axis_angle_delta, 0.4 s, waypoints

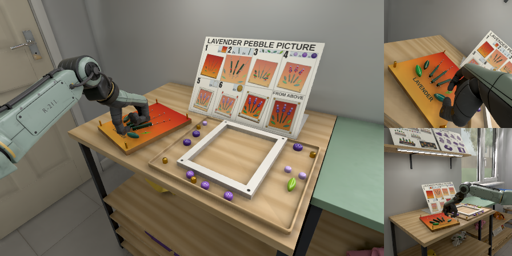R 523 42 51, 2 0 -100, 99 -13 2, 10, tips 22 36 128, 24 76 131, 8 53 85, -13 48 77. Base. Camera 50 -395 416, 77 37 -52, 40 -91 -6

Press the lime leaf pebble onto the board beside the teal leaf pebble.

position: -0.8 -8.1 1.8; rotation: -0.05 -0.17 -0.98 16.2; gripper: 0.9; thumb: 0.0 0.0 0.0; index: 0.0 0.0 0.0; middle: -0.1 0.0 0.4; ring: 0.0 0.0 0.3
base: 0.0 0.0 0.0
